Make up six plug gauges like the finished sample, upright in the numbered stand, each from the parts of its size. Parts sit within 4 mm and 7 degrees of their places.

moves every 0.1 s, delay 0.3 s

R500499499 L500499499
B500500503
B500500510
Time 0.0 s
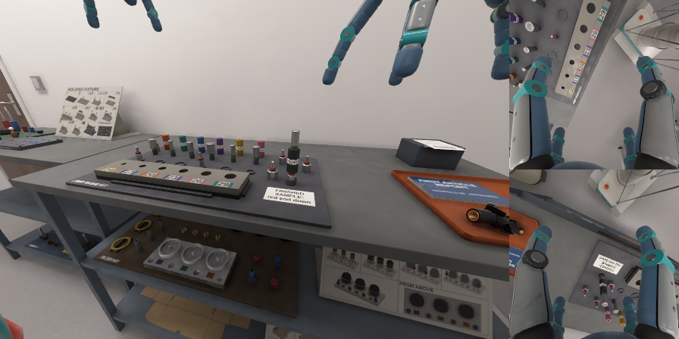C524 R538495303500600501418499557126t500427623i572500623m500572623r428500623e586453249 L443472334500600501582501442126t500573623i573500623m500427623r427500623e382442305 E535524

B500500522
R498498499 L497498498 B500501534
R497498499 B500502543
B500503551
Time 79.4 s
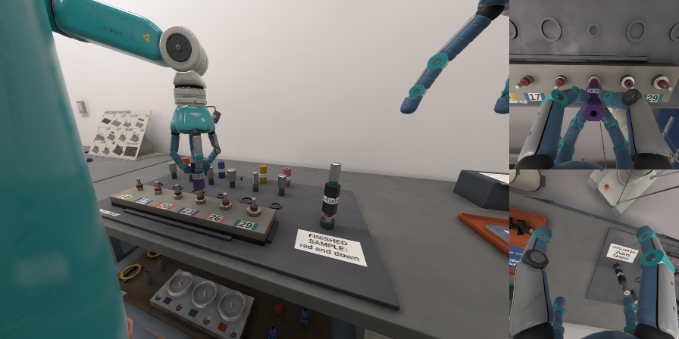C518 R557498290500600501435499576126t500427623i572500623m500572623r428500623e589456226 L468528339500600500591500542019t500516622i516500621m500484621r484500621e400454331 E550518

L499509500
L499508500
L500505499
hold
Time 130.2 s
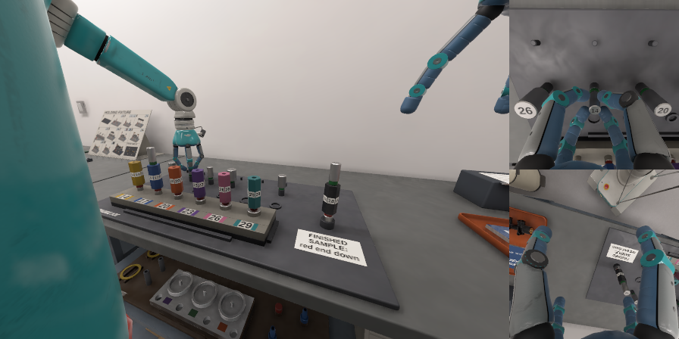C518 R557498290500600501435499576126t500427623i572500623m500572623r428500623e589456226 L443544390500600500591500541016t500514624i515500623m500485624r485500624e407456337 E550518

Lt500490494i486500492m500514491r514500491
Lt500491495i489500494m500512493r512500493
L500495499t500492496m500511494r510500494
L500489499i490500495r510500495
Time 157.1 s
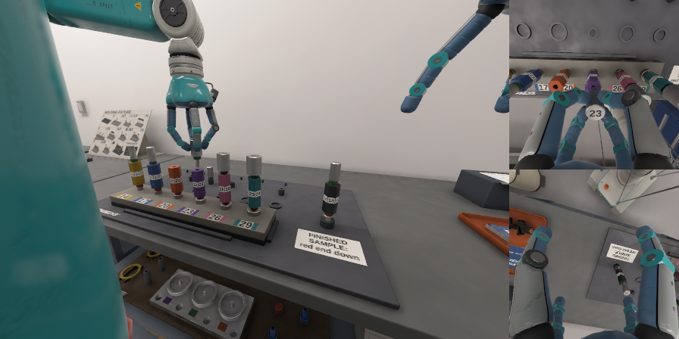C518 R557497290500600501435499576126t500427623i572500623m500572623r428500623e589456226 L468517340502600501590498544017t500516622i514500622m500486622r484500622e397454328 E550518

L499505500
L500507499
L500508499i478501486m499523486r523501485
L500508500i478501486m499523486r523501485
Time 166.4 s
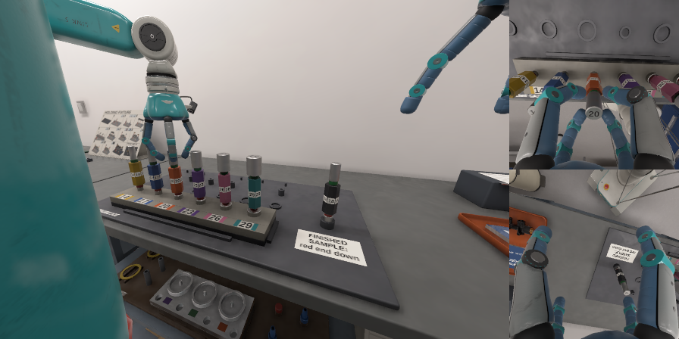C518 R557498290500600501435499576126t500427623i572500623m500572623r428500623e589456226 L452522345500600500590500544037t500526623i525500622m500476623r475500623e387457318 E550518

L498459495e497505498
L497456492
L496458490
L496466490
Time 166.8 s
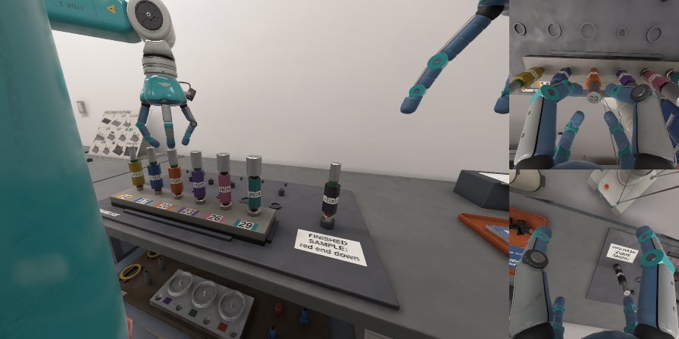C518 R557498290500600501435499576126t500427623i572500623m500572623r428500623e589456226 L452513345500600500590500544043t500528623i528500622m500472623r472500623e386458317 E550518

L497476492500501500500
L498488496
L499496499
hold
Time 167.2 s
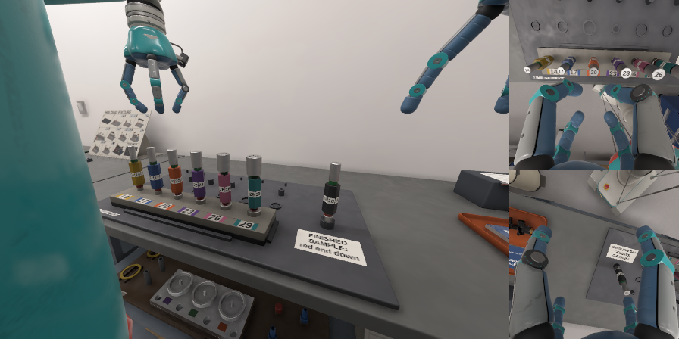C518 R557498290500600501435499576126t500427623i572500623m500572623r428500623e589456226 L451495341500600500589500545044t500528623i529500622m500472623r472500623e386458317 E550518

hold
hold
hold
L500500500
hold
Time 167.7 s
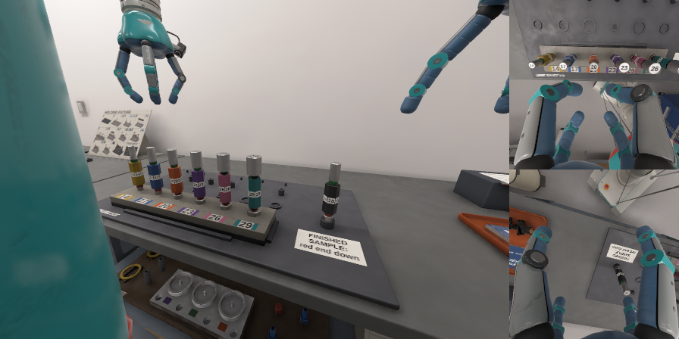C518 R557498290500600501435499576126t500427623i572500623m500572623r428500623e589456226 L451493340500600500590500544044t500528623i529500622m500472623r472500623e386458317 E550518

hold
hold
hold
hold
hold
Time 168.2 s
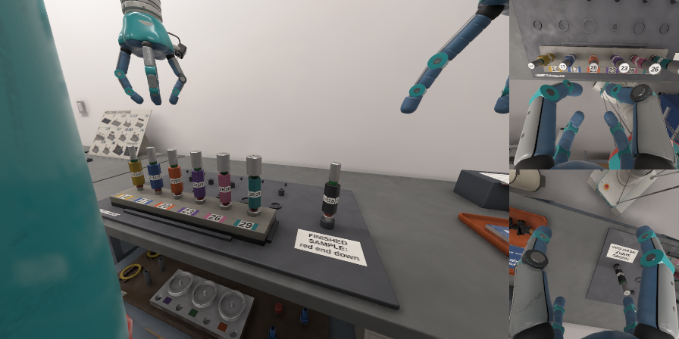C518 R557498290500600501435499576126t500427623i572500623m500572623r428500623e589456226 L451493340500600500590500544044t500528623i529500622m500472623r472500623e386458317 E550518

hold
hold
hold
hold
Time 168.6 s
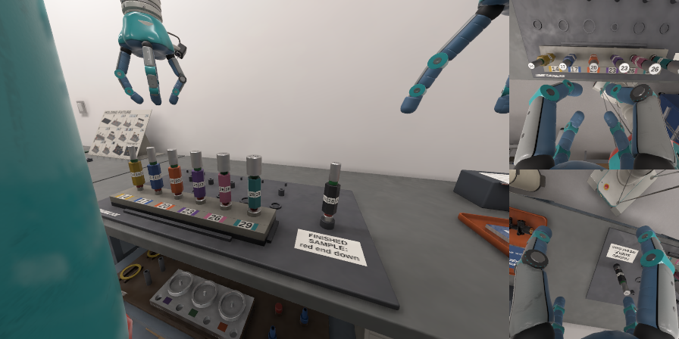C518 R557498290500600501435499576126t500427623i572500623m500572623r428500623e589456226 L451493340500600500590500544044t500528623i529500622m500472623r472500623e386458317 E550518

hold
hold
hold
hold
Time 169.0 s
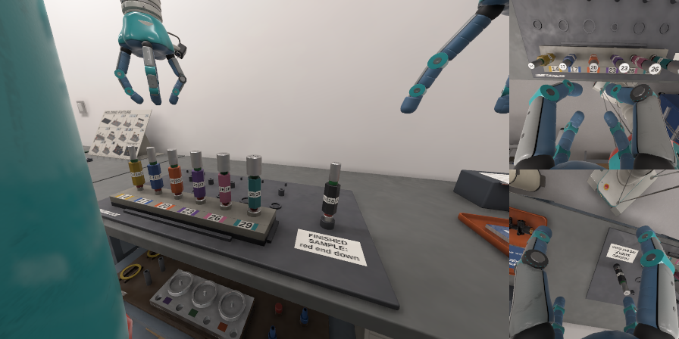C518 R557498290500600501435499576126t500427623i572500623m500572623r428500623e589456226 L451493340500600500590500544044t500528623i529500622m500472623r472500623e386458317 E550518

done
